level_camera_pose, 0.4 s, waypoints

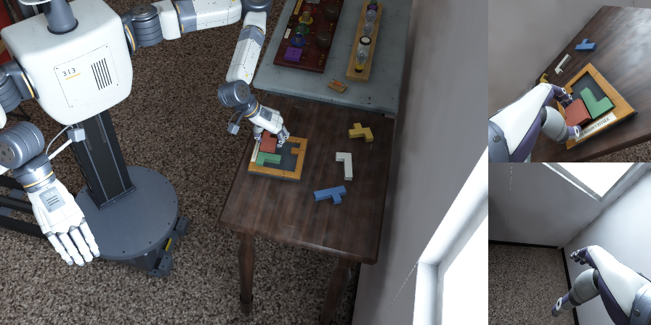R -340 875 500, 0 100 0, 61 0 -79, 96, tips 15 -12 123, 21 106 124, 4 106 125, -13 107 122, -28 104 102. L 75 1158 991, 4 99 14, -98 1 22, 42, tips 15 -18 125, 24 -75 126, 6 -75 125, -10 -43 56, -22 -42 51. Camera 1209, 0 79 62, 100 0 0
R415719375500600500561500421096t500500500i500500500m500500500r500500500l500500500 L519790498504599514402501522042t500500500i500500500m500500500r500500500l500500500

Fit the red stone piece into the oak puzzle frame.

L518792497503599513403500522027t501485498i498508499m500507499
